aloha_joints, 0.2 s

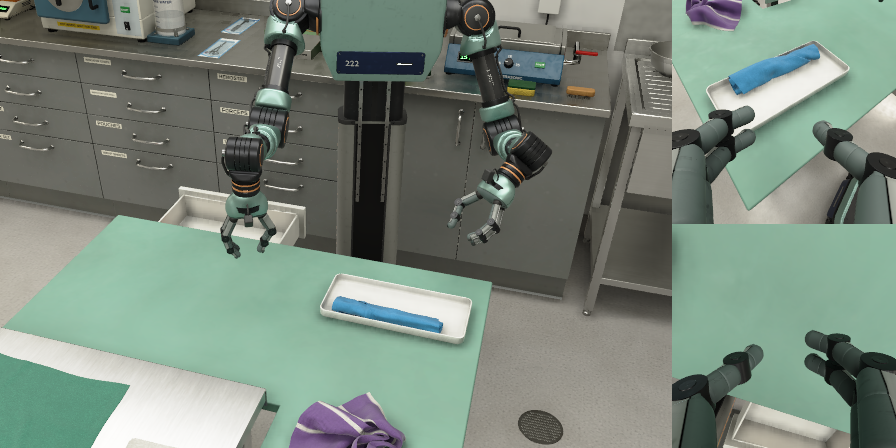R joints 44 8 67 5 -111 74, 621 -303 970, 0 -2 -100, 21 -98 2, 37, tips 0 -27 145, 12 27 147, -12 26 147. L joints 14 18 101 58 -79 44, 584 180 1000, 45 -65 -61, -82 -58 1, 51, tips 0 35 146, 12 -34 147, -12 -34 147. Torso joints 779. Base. Camera 1917 -112 1884, -84 0 -55, 0 100 1
[0.248, 0.317, 1.765, 1.016, -1.373, 0.768, 0.41, 0.000, 0.035, 0.146, 0.012, -0.034, 0.147, -0.012, -0.034, 0.147, 0.763, 0.136, 1.176, 0.085, -1.937, 1.293, 0.29, 0.000, -0.027, 0.145, 0.012, 0.027, 0.147, -0.012, 0.026, 0.147, 0.779, 0.000, 0.000, 0.000]

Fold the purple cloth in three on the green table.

[0.251, 0.313, 1.760, 1.012, -1.374, 0.767, 0.41, 0.000, 0.035, 0.146, 0.012, -0.034, 0.147, -0.012, -0.034, 0.147, 0.767, 0.137, 1.167, 0.086, -1.932, 1.292, 0.29, 0.000, -0.028, 0.145, 0.012, 0.026, 0.147, -0.012, 0.026, 0.147, 0.780, 0.004, 0.001, 0.004]
